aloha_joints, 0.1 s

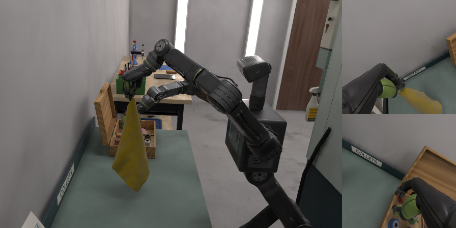R joints 101 52 -97 101 -109 56 -122, 576 -196 159, 6 21 -98, 100 2 7, 26, tips 15 26 124, 24 67 125, 6 67 125, -10 40 66, -22 39 59. L joints 138 21 -105 70 -81 81 -128, 560 103 431, 8 -3 -100, -99 -7 -8, 0, tips 15 -44 124, 23 -48 125, 6 -47 125, -10 -43 56, -22 -42 51. Torso joints 394. Base. Camera 494 1246 792, -8 -93 -35, -100 6 7
[2.402, 0.373, -1.825, 1.227, -1.419, 1.414, -2.240, 0.00, 0.015, -0.044, 0.124, 0.023, -0.048, 0.125, 0.006, -0.047, 0.125, -0.010, -0.043, 0.056, -0.022, -0.042, 0.051, 1.771, 0.911, -1.687, 1.756, -1.899, 0.980, -2.121, 0.27, 0.015, 0.026, 0.124, 0.024, 0.067, 0.125, 0.006, 0.067, 0.125, -0.010, 0.040, 0.066, -0.022, 0.039, 0.059, 0.394, 0.000, 0.000, 0.000]

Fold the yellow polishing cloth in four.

[2.411, 0.365, -1.835, 1.233, -1.425, 1.430, -2.198, 0.00, 0.019, -0.075, 0.107, 0.018, -0.032, 0.117, 0.004, -0.031, 0.115, -0.011, -0.044, 0.055, -0.021, -0.042, 0.051, 1.774, 0.895, -1.688, 1.752, -1.904, 0.991, -2.107, 0.27, 0.015, 0.026, 0.124, 0.024, 0.067, 0.125, 0.006, 0.068, 0.125, -0.010, 0.040, 0.066, -0.021, 0.040, 0.059, 0.394, 0.000, 0.000, 0.000]
